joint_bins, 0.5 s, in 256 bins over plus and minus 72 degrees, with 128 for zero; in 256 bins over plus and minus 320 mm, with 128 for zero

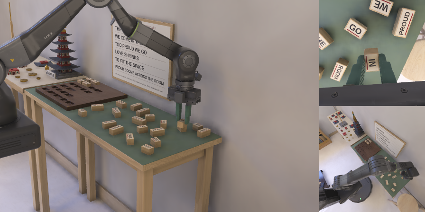R joints 26 62 57 0 61 -46, 611 -349 806, 0 -1 -100, 34 -94 1, 23. Torso joints 419. Base. Camera -294 -1294 1324, 60 72 -34, 77 -63 3

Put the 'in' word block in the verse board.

106 115 152 128 117 129 23 128 128 128 128
